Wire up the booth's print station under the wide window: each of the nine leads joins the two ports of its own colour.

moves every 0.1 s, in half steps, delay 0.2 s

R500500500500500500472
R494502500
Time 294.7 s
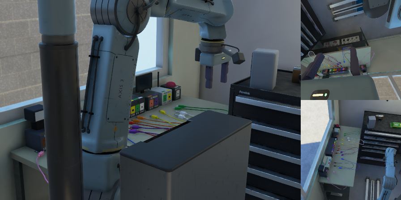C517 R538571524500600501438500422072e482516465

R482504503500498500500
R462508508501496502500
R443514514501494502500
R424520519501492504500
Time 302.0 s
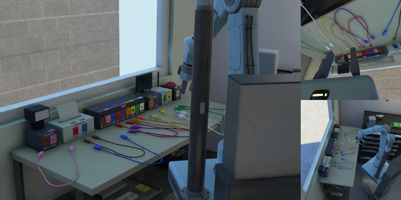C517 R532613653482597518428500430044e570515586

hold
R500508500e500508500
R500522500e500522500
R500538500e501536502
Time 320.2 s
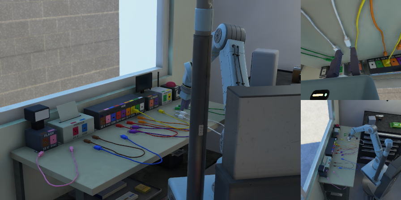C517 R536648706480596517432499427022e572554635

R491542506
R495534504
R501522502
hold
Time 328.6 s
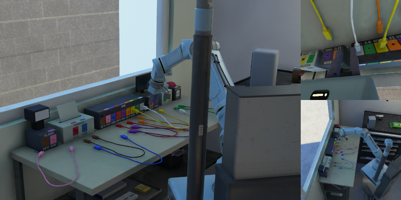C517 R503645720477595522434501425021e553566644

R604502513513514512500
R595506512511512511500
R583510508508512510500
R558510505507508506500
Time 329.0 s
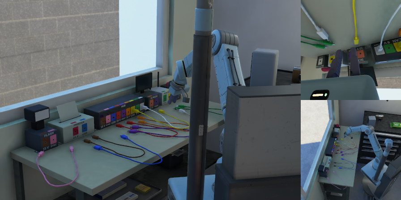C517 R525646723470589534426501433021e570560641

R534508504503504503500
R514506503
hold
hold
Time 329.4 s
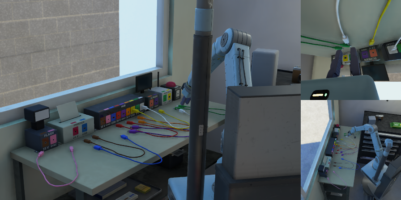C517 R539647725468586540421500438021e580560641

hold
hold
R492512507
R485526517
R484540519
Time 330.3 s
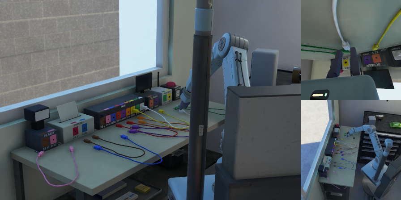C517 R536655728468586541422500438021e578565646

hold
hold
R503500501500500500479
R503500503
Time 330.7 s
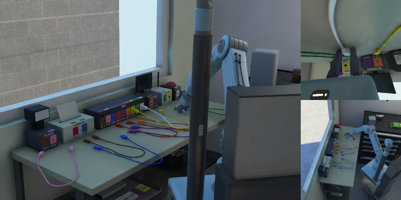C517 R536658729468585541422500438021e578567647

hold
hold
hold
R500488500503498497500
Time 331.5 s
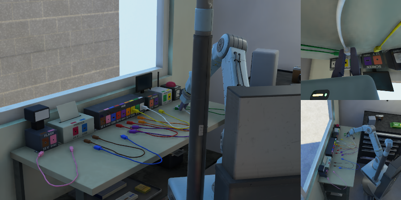C517 R536655730470585544423506437013e577565646

R524492587521488477500
R525498597523488476500
R523496596523490476500
R525496597523490476500
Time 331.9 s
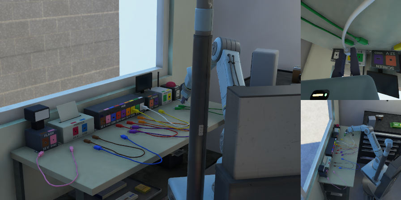C517 R540651746480581554431528433013e572569649

R522498594524488478500
R519502581522490480500
R510508563517492483500
R501512536511494489500
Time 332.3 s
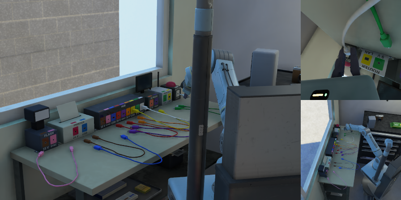C517 R545650767488574566444550434013e568582657

R499512513507498495500
R496508506
R493504505
hold
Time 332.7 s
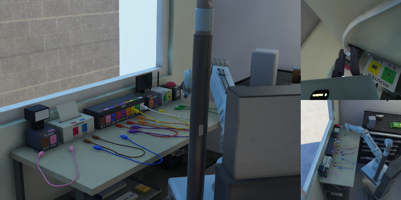C517 R546652773490569571450559436013e566590661

hold
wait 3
R501500502500498500500
R500498504502498499500
R498500507503498501500
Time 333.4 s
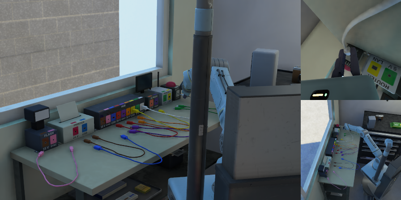C517 R545652774491569571450558436013e565591662

R492500507
R492500507
R491500506
R491502506
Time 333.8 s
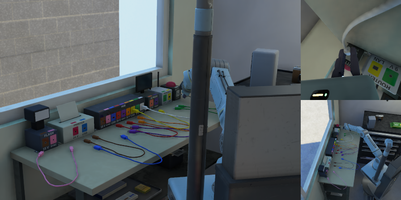C517 R544652775489569572450559436013e566593663

R491500506
R491500506
R491500506
R490500508
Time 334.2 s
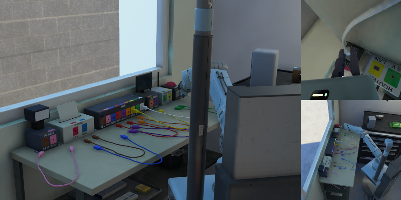C517 R543652777489569572450559436013e564595663

R488500509
R488502507
hold
hold
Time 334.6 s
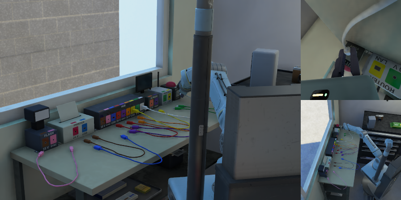C517 R542652778490569572450559436013e563597664

hold
R489500504
R485500506
R481500505
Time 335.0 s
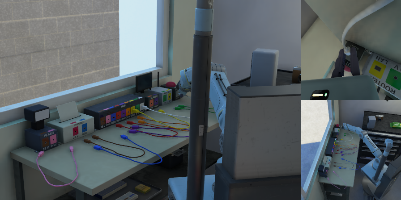C517 R541652778490569572450559437013e563597664

R479502506
R475502508
R472502511
R470502512
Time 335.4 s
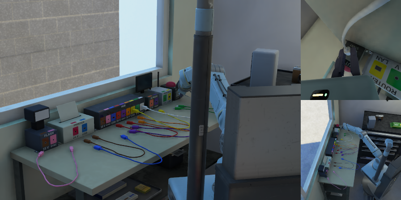C517 R541652778491569572450559437013e562598664

R469502514
R468502512
R468502512
R468502512
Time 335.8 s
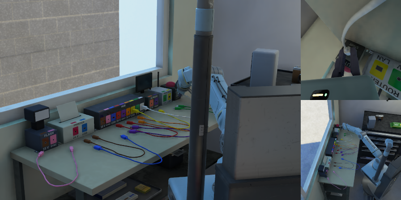C517 R539652779491569572449559437013e560600665

R466502511
R462502513
R456502515
R453502516
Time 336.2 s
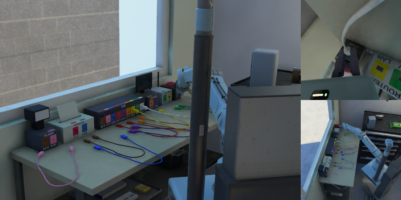C517 R539652780491569571449559437013e560602665

R451502517
R449502518
hold
hold
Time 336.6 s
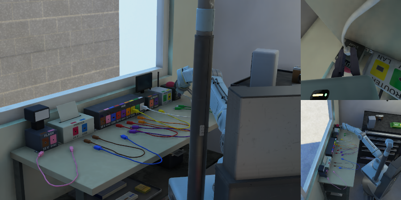C517 R539652780492570571449558437013e559603665

R478500509505492502500
R502500499
R505498496
R500498496
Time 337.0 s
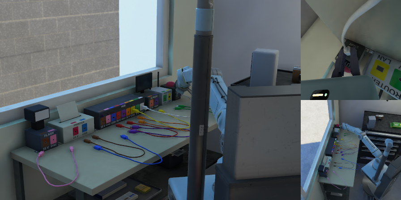C517 R539652780492569572450559437013e559602665

hold
hold
R497500497500496500510
R495500498500498500505
hold
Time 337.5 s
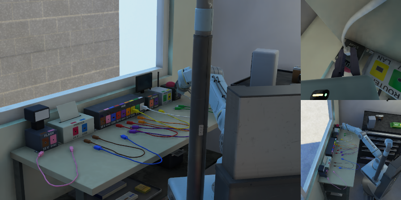C517 R539652780490568572450560437013e561600665

R500500500
hold
hold
hold
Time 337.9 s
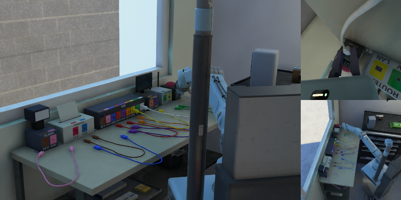C517 R538652780490568572450560437018e561600665

hold
R502484484
R504470471
R503468475495500504500
R501482487488498509500
R501484487482496509500
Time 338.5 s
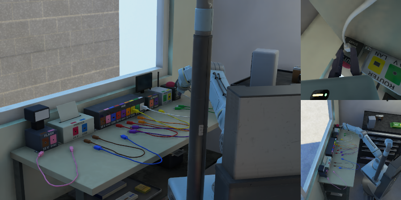C517 R539649776490568572450560437018e561594663

R499482477476492509500
R494490464474484504500
R496500452473476498500
R491502445473474496500
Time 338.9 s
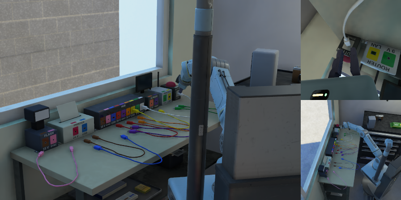C517 R539645772483576563449548428018e566592662

R494504446473474496500
R493504445473474496500
R496504446473474496500
R496504446473474496500
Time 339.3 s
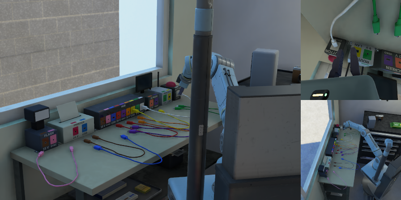C517 R537645761475587542465532412018e570590661

R498506445473474496500
R497510443473474496500
R495512444476478494500
R495512455481484497500
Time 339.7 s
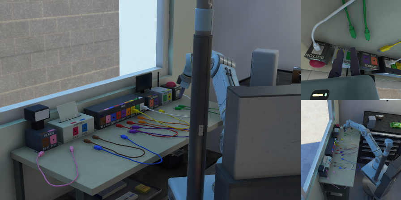C517 R537646749472594518485514402018e571589661

R498510468489488498500
R500508485493494498500
hold
hold
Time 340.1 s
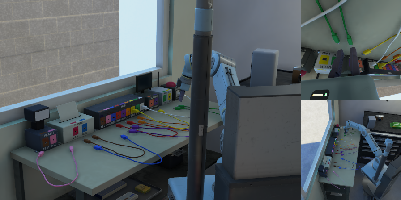C517 R536648739474596502498501400018e571588661

hold
hold
R494512500
R487528499
R485540500500498500500
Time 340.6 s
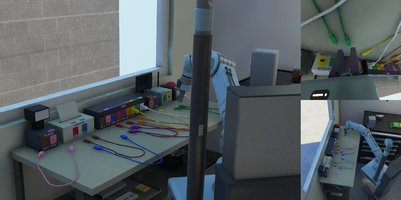C517 R536648739474597500499500400018e571588661

R489542500
R496534500
R500522500
hold
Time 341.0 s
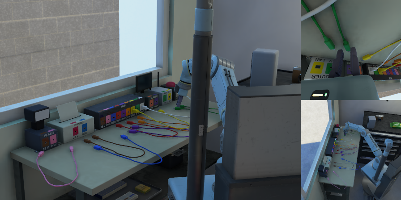C517 R533656739474597500500500400018e570591662

R500504500
hold
hold
R501500502500500500482
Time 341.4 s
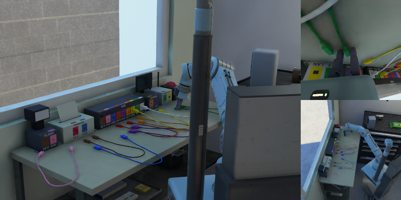C517 R533659739474597500500500400018e570592663

R499498503
R499500503
hold
hold
hold
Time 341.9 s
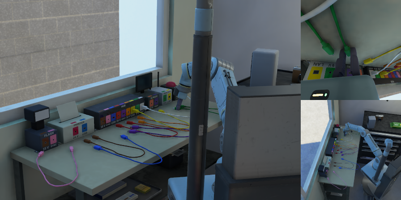C517 R533659739474597500500500400012e570593663

R503484501500504500500
R506468500500508500500
R508452499500512500500
R503450497500514500500
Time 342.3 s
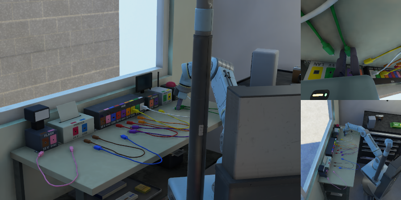C517 R533658739474597500499500400011e570592663

R482462486500518500500
R453482469500520500500
R429496455500524500500
R417498447500528500500e468450467
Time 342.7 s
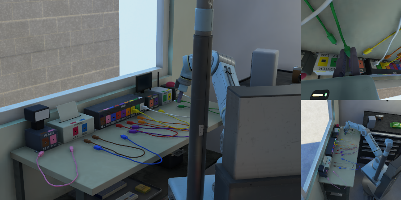C517 R533648738474596503488500401011e570585659

R413498444500528500500
R411498443500528500500
R411500443499530498500
R413500444499530498500
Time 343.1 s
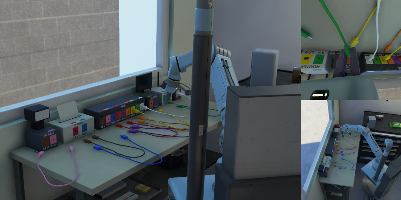C517 R516648727475596508468500405011e563575652

R417498447500528500500
R426500454500526500500
R452508471500518500500
R475518486500512500500
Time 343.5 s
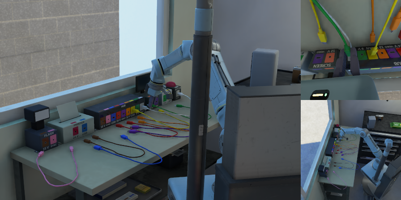C517 R497647714478597513448500414011e550568644

R490520497500508500500
R494516502500506500500
R497510503
R497504503
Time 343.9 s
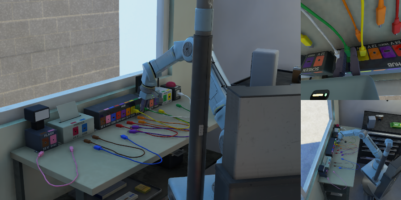C517 R490650710480597516439500421011e544568642

hold
hold
hold
hold
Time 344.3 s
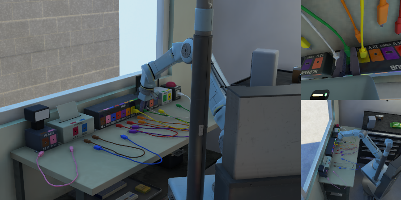C517 R489652711480597516438500421011e543569643

hold
R498500501
R495500504
R492500507
R492500507
R491500506
R491500506
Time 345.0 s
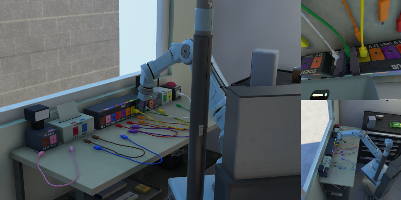C517 R488652712480597516438500421011e542570643

R490500506
R488500507
R486500508
R482500509
